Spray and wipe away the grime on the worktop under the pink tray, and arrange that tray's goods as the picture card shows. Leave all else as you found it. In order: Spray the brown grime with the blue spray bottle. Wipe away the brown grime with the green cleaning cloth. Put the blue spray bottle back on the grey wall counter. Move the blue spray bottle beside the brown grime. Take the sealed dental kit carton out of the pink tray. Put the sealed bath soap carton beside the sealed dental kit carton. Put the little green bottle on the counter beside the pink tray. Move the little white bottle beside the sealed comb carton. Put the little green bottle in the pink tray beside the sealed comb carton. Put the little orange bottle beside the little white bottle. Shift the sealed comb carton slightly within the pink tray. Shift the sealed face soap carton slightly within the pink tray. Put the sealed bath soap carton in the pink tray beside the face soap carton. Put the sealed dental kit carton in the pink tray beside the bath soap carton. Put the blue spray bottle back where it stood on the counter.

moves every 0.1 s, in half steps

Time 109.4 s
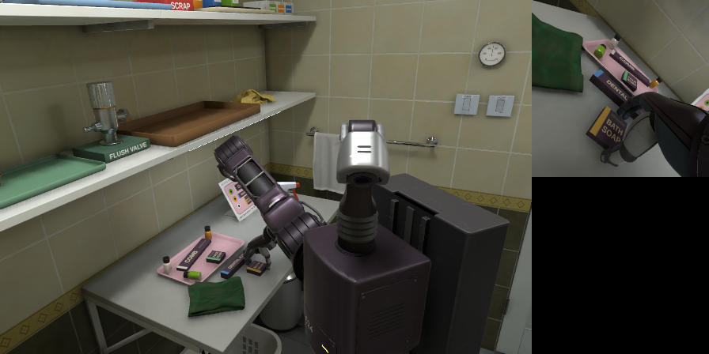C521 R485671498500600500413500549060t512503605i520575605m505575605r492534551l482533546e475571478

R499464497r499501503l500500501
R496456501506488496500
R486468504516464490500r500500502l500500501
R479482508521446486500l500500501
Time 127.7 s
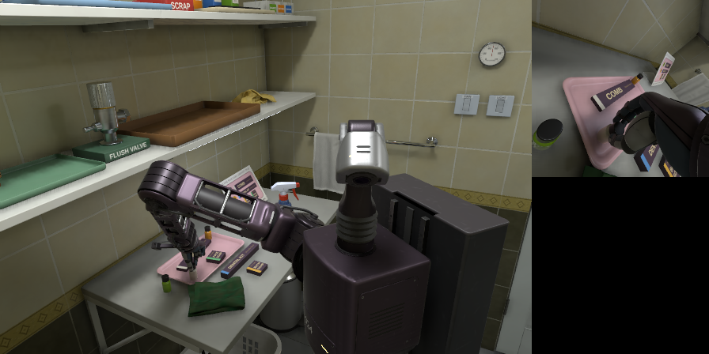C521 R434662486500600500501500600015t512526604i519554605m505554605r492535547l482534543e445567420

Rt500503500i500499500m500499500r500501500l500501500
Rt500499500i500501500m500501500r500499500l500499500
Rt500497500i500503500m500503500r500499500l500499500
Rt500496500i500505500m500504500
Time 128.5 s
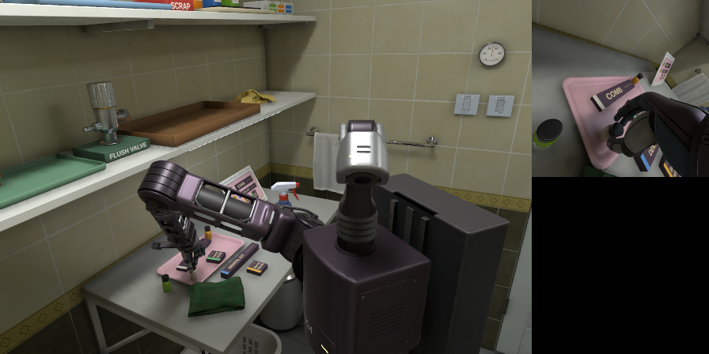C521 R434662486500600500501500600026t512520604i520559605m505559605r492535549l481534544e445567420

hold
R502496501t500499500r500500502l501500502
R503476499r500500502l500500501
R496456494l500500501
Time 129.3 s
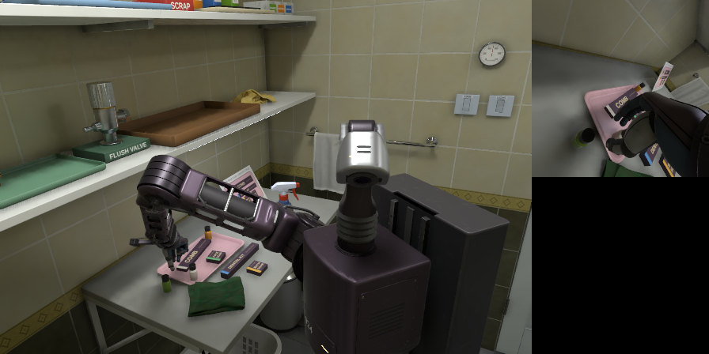C521 R421654477500600500501500600028t513519604i520560605m505560605r492534555l482533549e448562414

R449490463
hold
R501498498
hold
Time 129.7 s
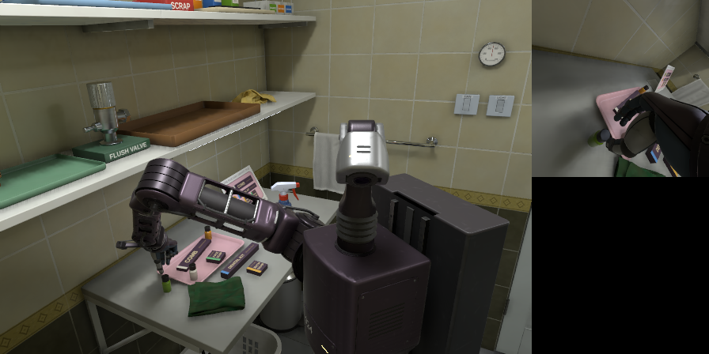C521 R416653474500600500501500600028t513519604i520560605m505560605r492534556l482533549e447563411

hold
R503520499t500497500i500504500m500503500
R503540499
R502544501t500497500i500503500
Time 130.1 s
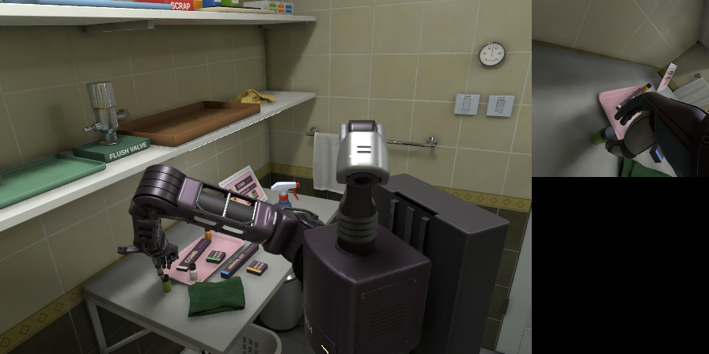C521 R417657474500600500501500600032t513517604i520562605m505562605r492534556l482533549e446566411

R502534501
R503522499
R503514499
R503506499
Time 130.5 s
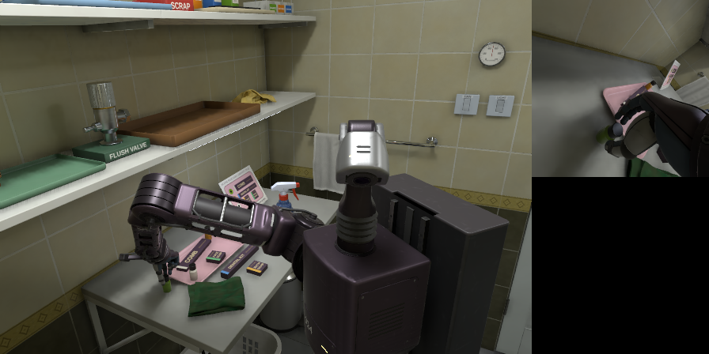C521 R416663474500600500501500600035t513516604i520563605m505563605r492534556l482533549e444571411

hold
hold
hold
Rt500512500i500488500m500488500
hold
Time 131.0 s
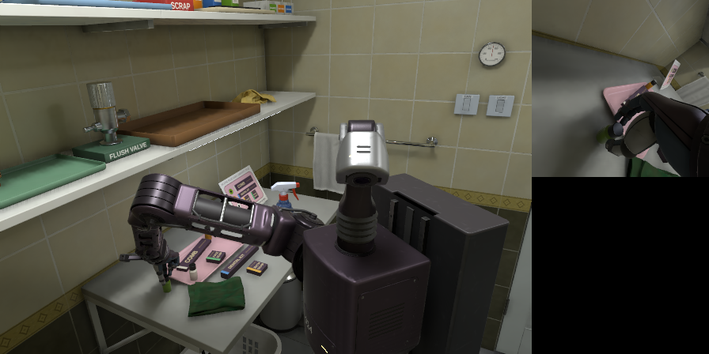C521 R416663474500600500501500600024t513521604i520558606m505557606r492534556l482533549e444571412

Rt500509500i500491500m500492500
Rt500505499i500498499m500498499r500500499
Rt501509497i499498498m500498498r500500498l501500498
Rt501512496i499496498m500496497
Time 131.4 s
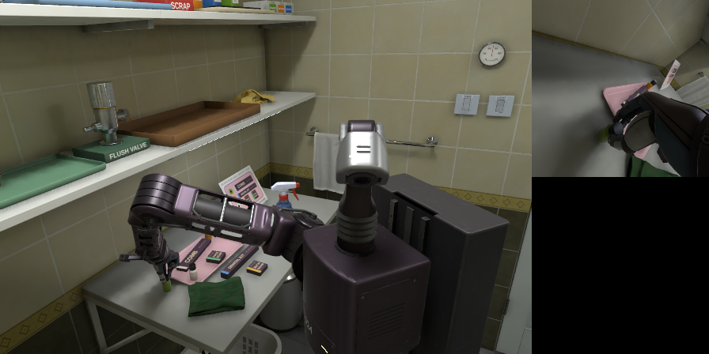C521 R416663474500600500501500600016t513526604i520555605m505554605r492534554l482533549e444571412

R503486499t501510497r500500497
R503464499i499493499m500494498l500500498
R499458523r500500498
R496472566r500500498l500500498
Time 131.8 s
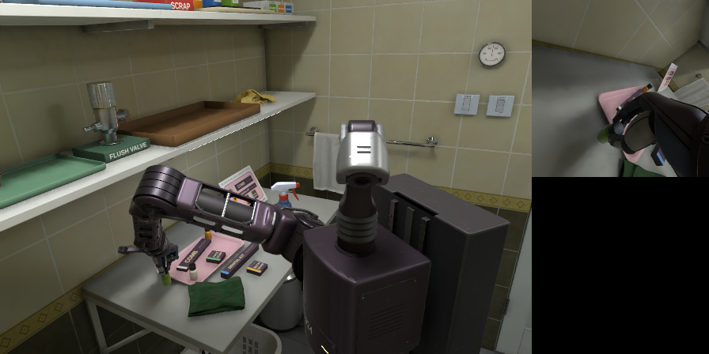C521 R416658475500600500501500600015t513526604i520554605m505553605r492534552l482533547e445567413

R493490601t501510497i499494498r500500498l501501498
R490496615
R492506590r500500498l500501498
R498524544
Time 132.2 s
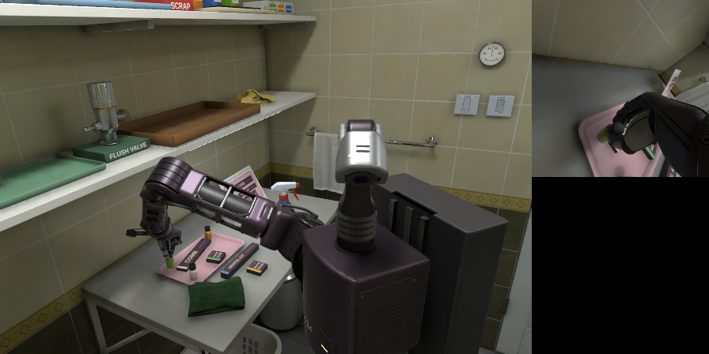C521 R414658497500600499501501600015t513526604i520554605m505553605r492534549l482534544e445569431

R501532509
R501524496m500496498r500501498l500501499
hold
R503502499
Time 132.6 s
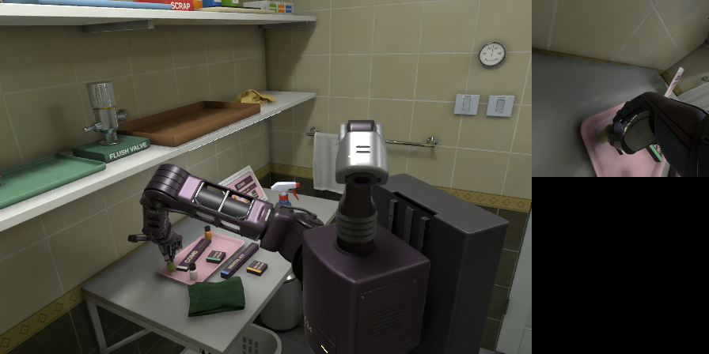C521 R414662497500600500501500600015t513526604i520554605m506553605r492535547l482535543e444573432

hold
Rt500510497r499501499
R501498498
Rt500508498i500496499m500497499
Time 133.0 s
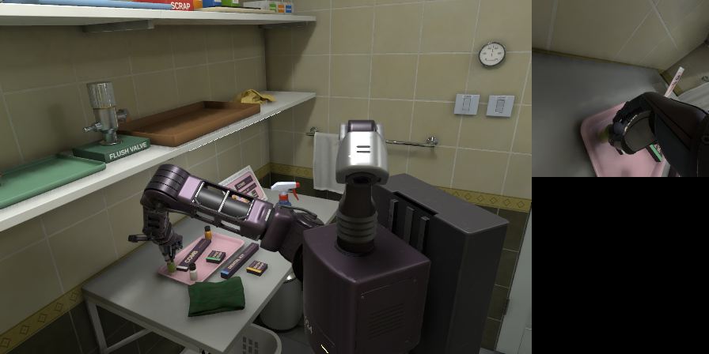C521 R414662497500600500501500600015t512526604i520554605m506553605r491536547l482535543e444574432

Rt500503500i500499500m500499500r501500500
Rt501499500i500501500m500501500
Rt501497500i500503500m500503500
Rt500495500i500505500m500505500r500499500
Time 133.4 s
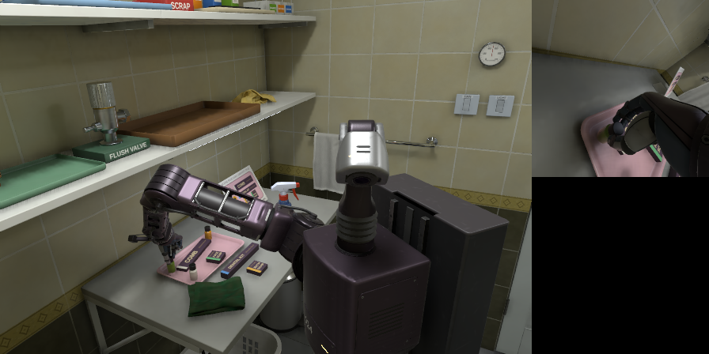C521 R414662497500600500501500600020t513523604i520556605m506556605r492535547l482535543e444574432

Rt500496500m500504500
Rm500503500r500499502l500499502
Rt500498500r499499505l500499503
R503494499m500501500l500498505
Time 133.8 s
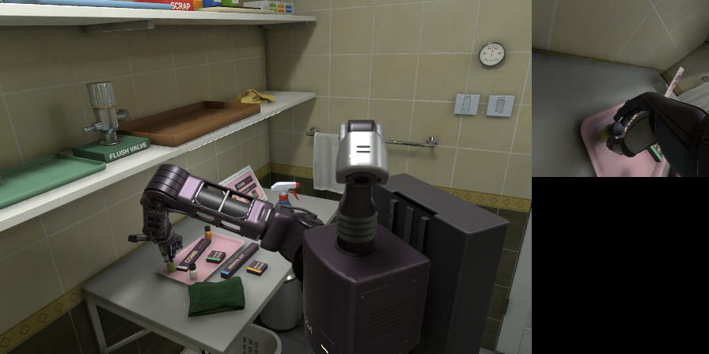C521 R414662497500600500501500600027t513520604i520559605m506559605r492534549l482534544e444574432

R503476499i500501500
R505456504t500499500r500500502l500500502
R520462536500494500500r500500502l500500501
R536478571500488500500l500500501
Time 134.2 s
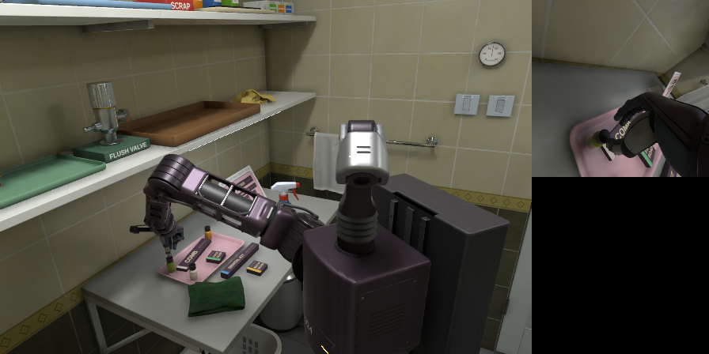C521 R416656502500600500499500600029t512519604i520560605m506560605r492534553l482533548e446569434

R548490593500486500500r500500502
R547492595500486500500l500500501
R548492593500486500500r500500502
R547490589502486501500r500500501l501500501
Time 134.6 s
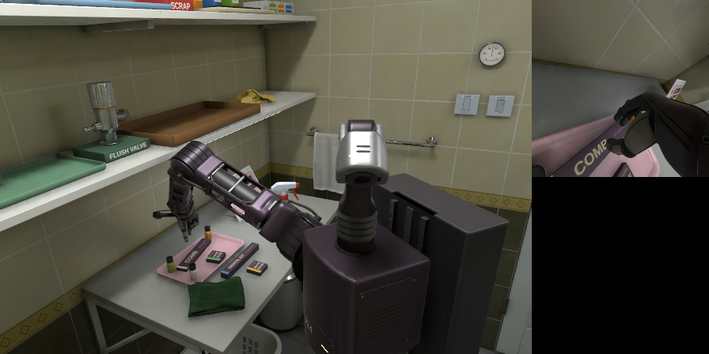C521 R425654522500600499488501599029t512519604i520560605m506560605r492534555l482533549e454567452

R548488591502486501500
R548490593502486501500
R548492593500486500500
R544492586500486500500
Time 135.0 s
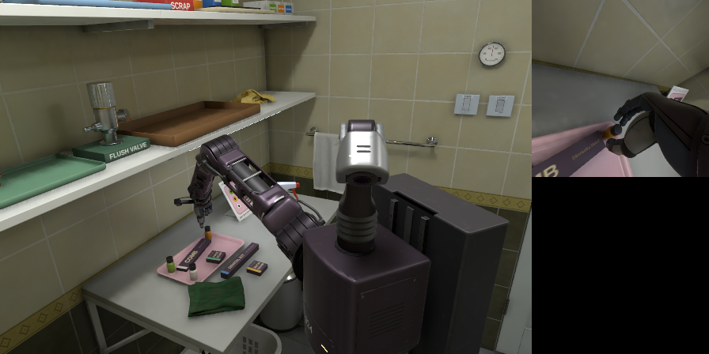C521 R433653539500600500479500598029t512519604i520560605m506560605r492534555l482533550e467568470

R529494554502490501500
hold
hold
R497498495
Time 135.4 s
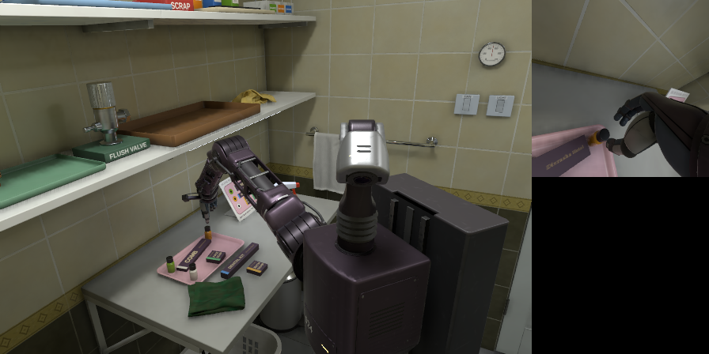C521 R437652546500600500475500597029t512519604i520560605m506560605r492534555l482533550e474570476

hold
R502510501t500497500i500503500m500504500
R502530501
R501542498
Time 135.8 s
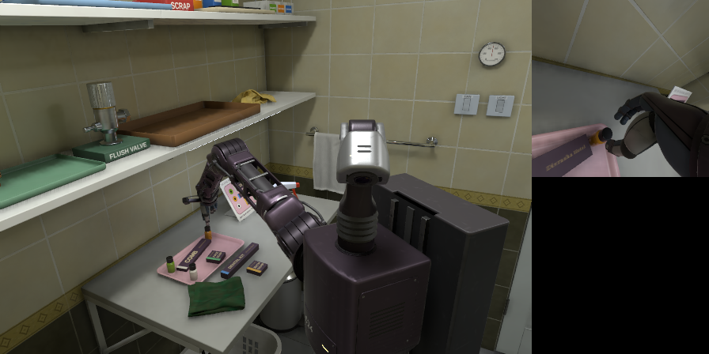C521 R437656546500600500475500597034t512517604i520563605m506563605r492534555l482533550e473572477

R501540498
R499528497
R501518496
R501510496
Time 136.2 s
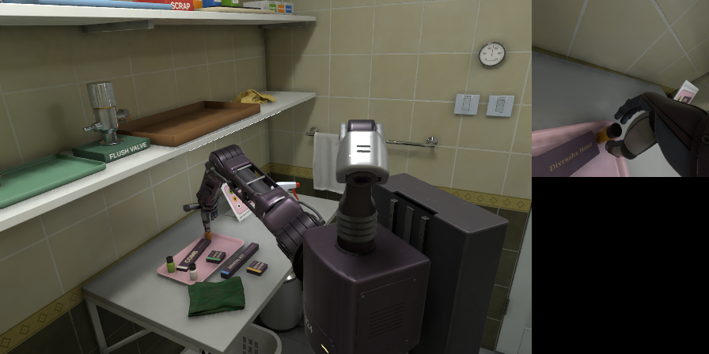C521 R437662546500600500475500597035t512516604i520563605m506564605r492534555l482533550e471576478

hold
R501500498
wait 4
R499500496
hold
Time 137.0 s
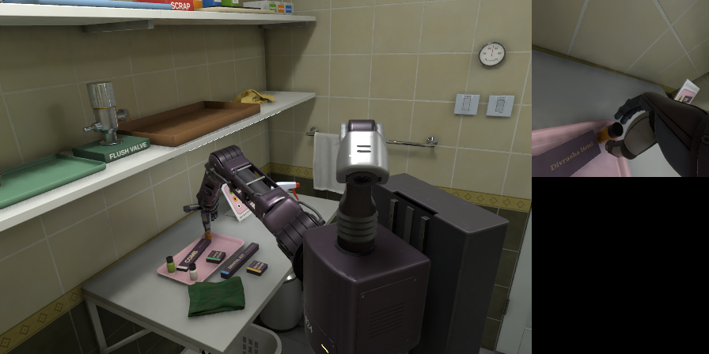C521 R437662546500600500475500597035t512516604i520563605m506564605r492534555l482533550e471577478

hold
hold
Rt500512500i500488500m500488500
hold
Rt500511500i500489500m500489500
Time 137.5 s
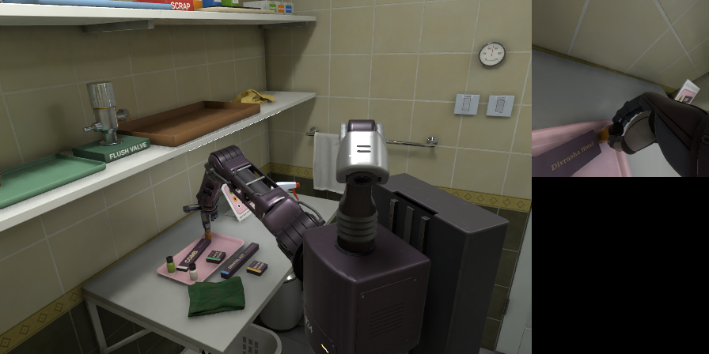C521 R437662546500600500475500597017t512524605i521554606m506554605r492534555l482533550e470577478

Rt501504499i499498499m499499499
R501498498t501508497i499497498m499499498r500500498l500500498
Rt502512496i499496498m499497498
R501486498t501510497r500500497
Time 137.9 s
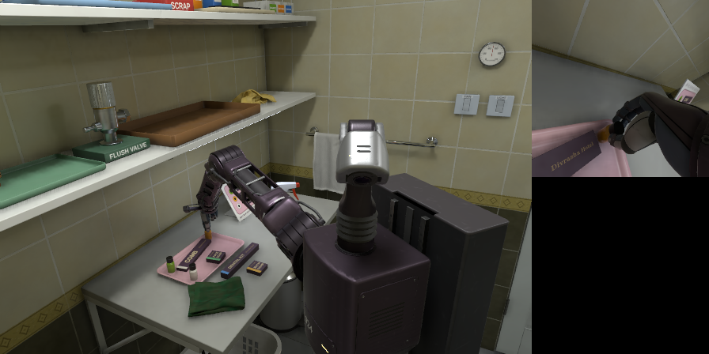C521 R437662546500600500475500597015t513526604i520554605m505554605r492534554l482533548e471577478

R501464498i499493498m500495498l501500498
R495458475r500500498
R486472434t501509497r500500498l501500498
R477490402m500496499r500500498l500500498
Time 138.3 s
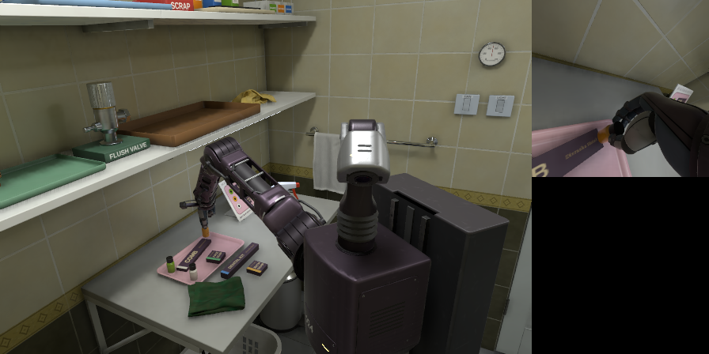C521 R436656541500600500475500597015t513526604i520554605m505554604r492533552l483533546e469570473

R473498388
R474500391t500510497r500500498l500500498
R476500393
R477500396
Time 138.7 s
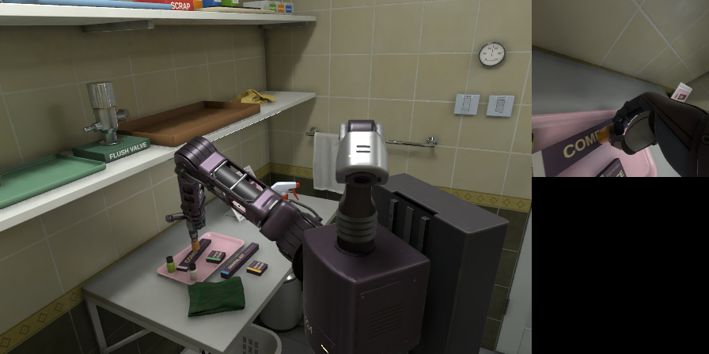C521 R430656519500600501475499597015t512526604i520553605m505554605r492533549l482533544e456564453

R476500391r500501498l500501499
R476498393
R476498393
R481510416
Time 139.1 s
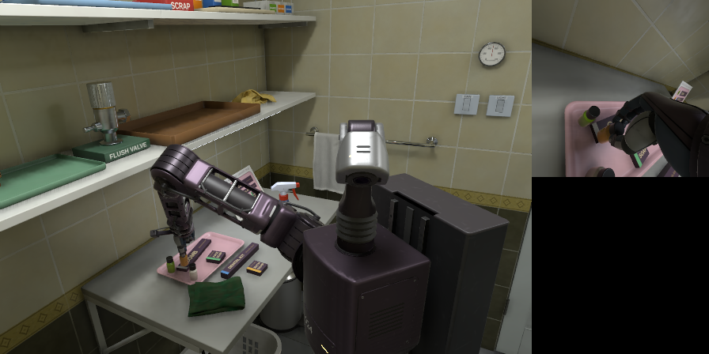C521 R425656497500600501475499597015t512526604i520553605m505554605r492534548l482534543e449563433

R491528457
R499534489
R502524501r500501499l500501500
R502510501
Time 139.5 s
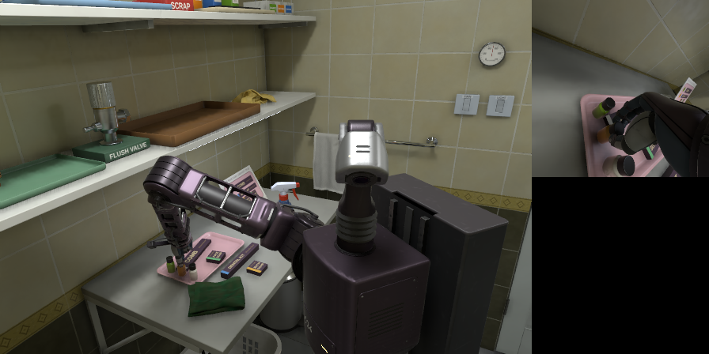C521 R424662492500600500475500597015t512526604i520553605m505554605r492535547l482535543e446567428

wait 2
Rr499501500
hold
R503498499
hold
Rt501505499i499497499m500498499
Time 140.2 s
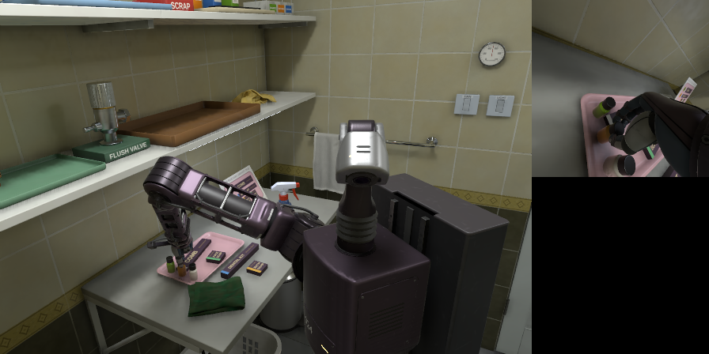C521 R424662492500600500475500597015t512526604i520553605m505554605r491536547l482535543e445568428

Rt501500500i500499500m500499500
Rt500498500i500502500m500502500
Rt500496500i500504500m500504500
Ri500505500m500505500
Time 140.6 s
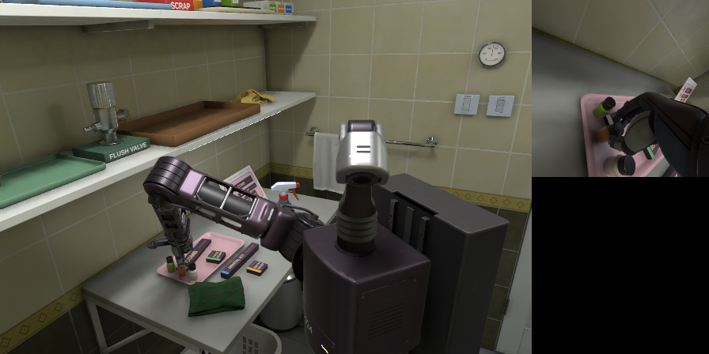C521 R424662492500600500475500597020t512524604i520555605m505556605r491536547l482535543e445568428

Rt500497500
Rt500497500r500500503l500499501
Ri500501500r500499503l501498503
R503486499t501498500m500501500r500498506l501498505
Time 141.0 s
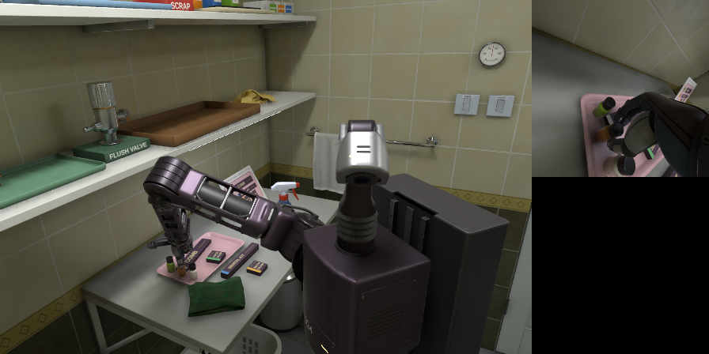C521 R424662492500600500475500597026t512520604i521559605m505559605r491536548l482535544e445568428

R503464499
R503458499r500500503
Rr500500502l500500501
R501492498l500500502
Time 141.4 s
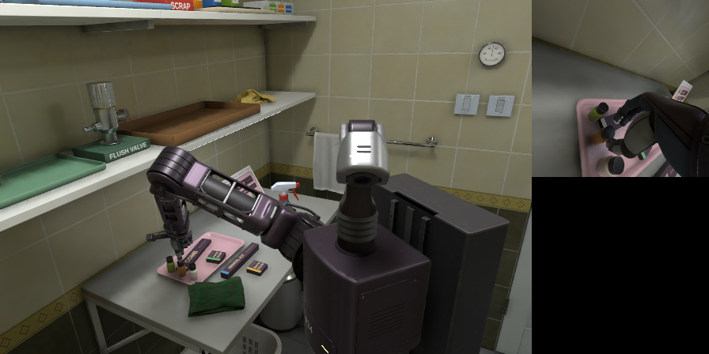C521 R424656492500600500475500597028t513519604i521559605m505560605r491534553l482533548e448562428

Rt500499501i499501500
Rr500500501
R502500501500496500500t500493500i500507500m500506500
R505502516502478501500t500489500i500511500m500511500
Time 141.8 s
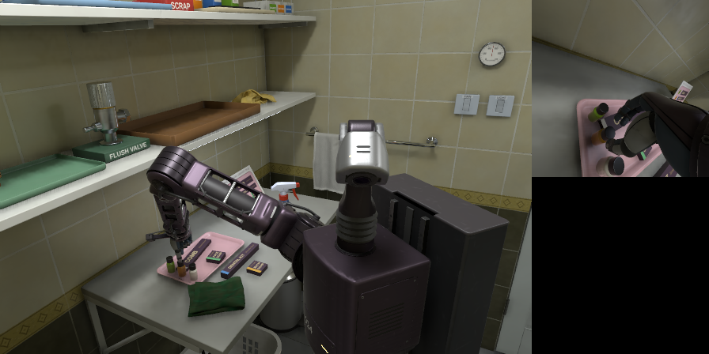C521 R424656492500600500474500597032t512517605i520561605m505561605r491534555l482533550e448562428

R508506534501456503500i500510500e516496562
R509508543501444503500e525494584
R511510545503442503500e533496593
R509508543503444503500
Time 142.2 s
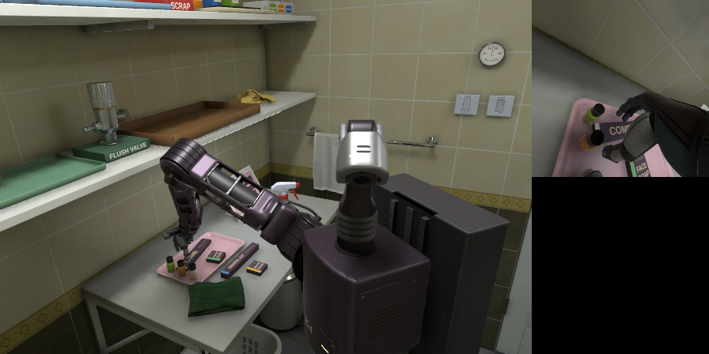C521 R425658499499600501447499585051t512508605i520571605m505571605r491534555l482533550e453562443

R510508541503442503500
R510508541503442505500
R509508543503444505500
R509508543503444503500
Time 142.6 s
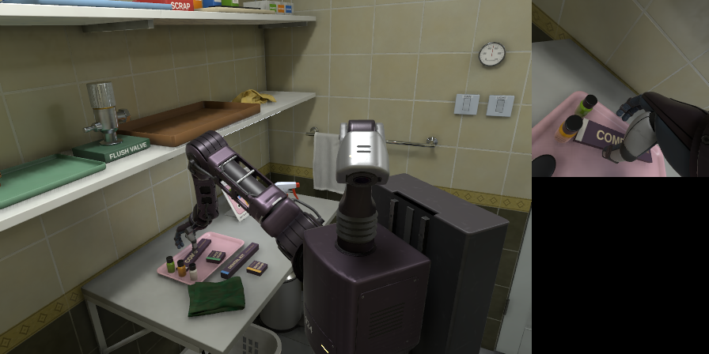C521 R426660509495600502415495552051t512508605i520571605m505571605r491534555l482533550e463563462

R509508539503446503500
R507506523502464501500
hold
hold
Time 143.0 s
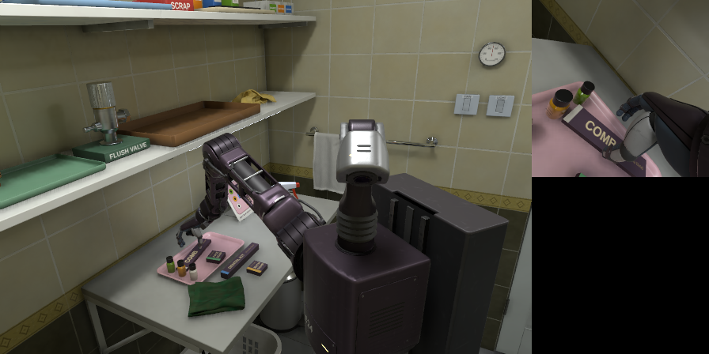C521 R428661515494600502404493529051t512508605i520571605m505571605r491534555l482533550e469567471

hold
hold
R501520498
R503540499e507530523
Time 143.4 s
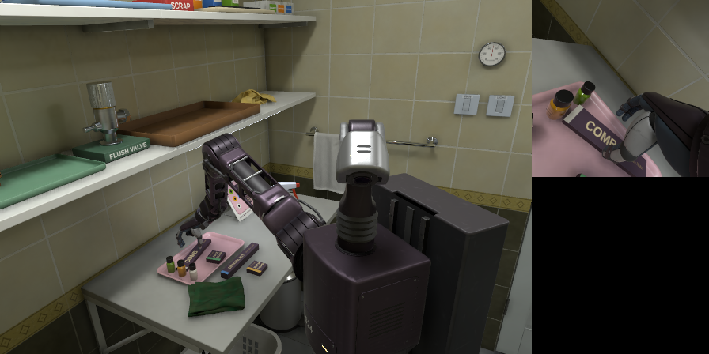C521 R428662514494600502405493529051t512508605i520571605m505571605r491534555l482533550e468568471

R503546499
R501536498
R501524498
R501512498
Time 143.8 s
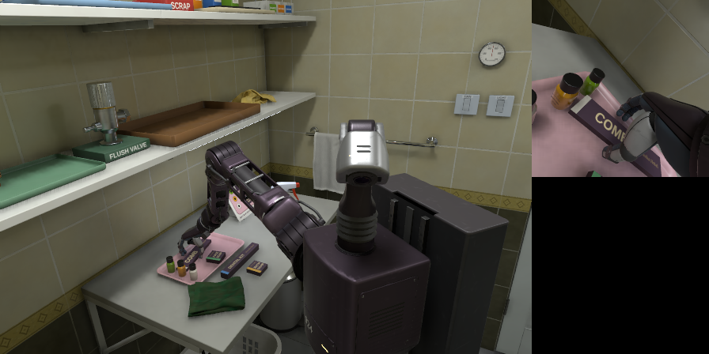C521 R428670515494600502405494529051t512508605i520571605m505571605r491534555l482533550e469573475

R501506498
hold
hold
R501498496
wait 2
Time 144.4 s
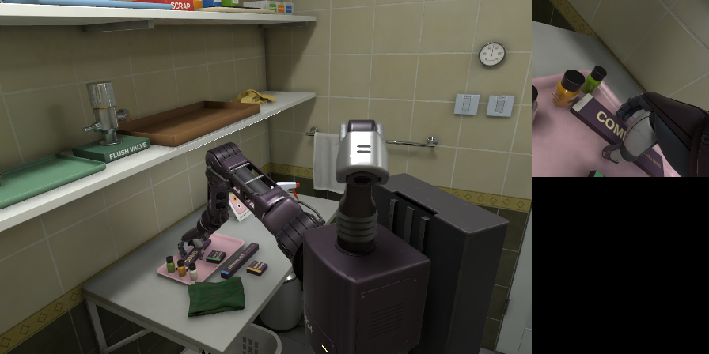C521 R428671515494600502405493529051t512508605i520571605m505571605r491534555l482533550e469574475

Rt500512500i500488500m500488500
hold
Rt500505500i500495500m500495500
Rt501506499i500500499m500499499l500500499
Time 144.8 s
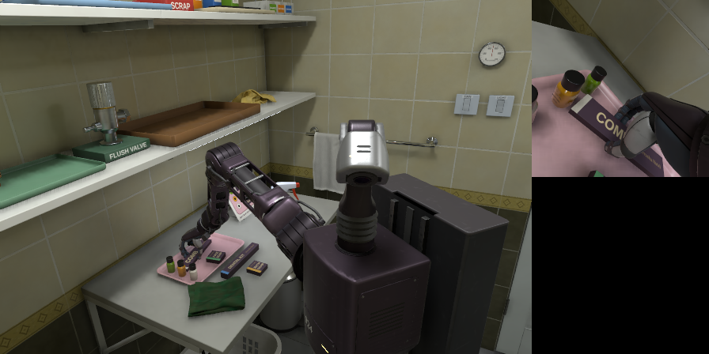C521 R428671515494600502405493529035t512515605i520563606m505563605r491534555l482533550e469574475

Rt501510498i500498499m500498499r500500497l500500498
Rl501500498
R501486498i499495500m500495499l501500498
R501464498r500500498l501501498
